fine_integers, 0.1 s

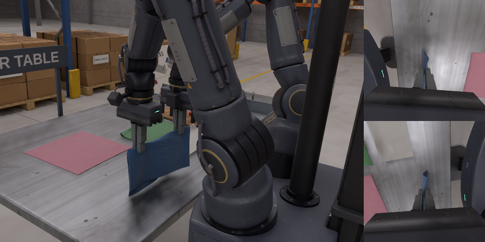R 340 -44 140, -1 0 -100, -100 7 1, 5. L 351 125 139, 0 1 -100, 100 -6 0, 5. Base. Camera -159 743 491, 50 -80 -33, -84 -54 5
33998,-4446,14000,21389,-22878,-43,452,35090,12482,13857,-22840,-21473,-65,473,0,0,0

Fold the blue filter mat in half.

33305,-4444,14480,21380,-22859,-51,0,34342,12522,14353,-22830,-21471,-46,0,-2,-12,0
